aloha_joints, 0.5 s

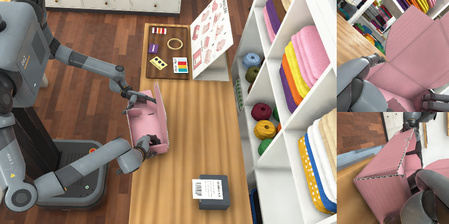R joints 11 49 -34 106 76 -41 -92, 545 -156 860, 62 13 -78, -20 98 1, 11, tips 17 35 122, 25 62 123, 6 63 123, -14 64 121. L joints -11 14 -16 94 113 -31 -19, 484 29 865, 16 -98 -7, -99 -16 -3, 96, tips 17 36 106, 32 -129 106, 6 -131 107, -21 -132 103. Torso joints 745. Base. Camera 552 -705 1991, 4 55 -83, 100 1 5
[-0.184, 0.243, -0.276, 1.638, 1.967, -0.542, -0.328, 1.00, 0.017, 0.036, 0.106, 0.032, -0.129, 0.106, 0.006, -0.131, 0.107, -0.021, -0.132, 0.103, 0.196, 0.847, -0.589, 1.850, 1.322, -0.712, -1.602, 0.12, 0.017, 0.035, 0.122, 0.025, 0.062, 0.123, 0.006, 0.063, 0.123, -0.014, 0.064, 0.121, 0.745, 0.000, 0.000, 0.000]

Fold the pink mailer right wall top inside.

[-0.160, 0.204, -0.240, 1.565, 2.010, -0.613, -0.373, 1.00, 0.019, 0.036, 0.106, 0.031, -0.126, 0.108, 0.006, -0.131, 0.107, -0.021, -0.129, 0.105, 0.096, 0.790, -0.560, 1.810, 1.464, -0.475, -2.041, 0.00, 0.016, 0.042, 0.119, 0.025, 0.060, 0.123, 0.006, 0.062, 0.123, -0.014, 0.064, 0.121, 0.744, 0.000, 0.000, 0.000]
